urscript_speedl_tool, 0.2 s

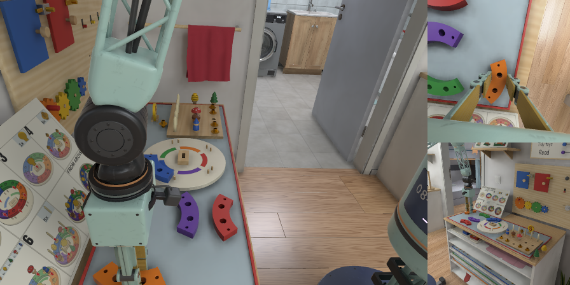R -120 517 326, 0 100 0, 6 0 -100, 44. Base. Camera 557, 3 52 85, 100 -6 0

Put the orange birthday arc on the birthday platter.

speedl(in_tool([0.000, 0.000, -0.002, 0.00, 0.00, 0.00]), a=5)
rq_move(204)
set_base([0.000, 0.000, 0.00])
